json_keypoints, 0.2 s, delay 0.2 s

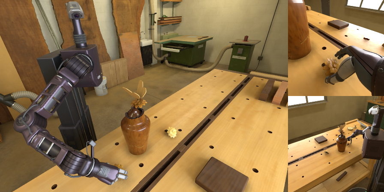R 270 -471 30, 12 53 -84, 93 -35 -9, 68, tips 13 -1 104, 20 80 105, 5 80 105, -8 34 55, -18 33 50. Camera 413 -886 607, -3 88 -47, 100 1 -4
{"arm": {"points": [255.2, -534.8, 130.2, 228.6, -455.1, 33.8, 310.6, -486.2, 25.7], "thumb": [12.5, -0.5, 104.2], "index": [19.7, 80.0, 105.4], "middle": [5.1, 80.3, 105.3], "ring": [-8.5, 33.7, 55.3], "little": [-18.2, 33.0, 49.9]}}

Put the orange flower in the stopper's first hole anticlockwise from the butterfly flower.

{"arm": {"points": [256.4, -528.8, 120.4, 229.4, -448.9, 24.0, 312.5, -480.5, 15.9], "thumb": [12.6, -1.4, 104.0], "index": [19.7, 80.3, 105.3], "middle": [5.1, 80.7, 105.3], "ring": [-8.5, 33.7, 55.4], "little": [-18.0, 33.0, 50.0]}}
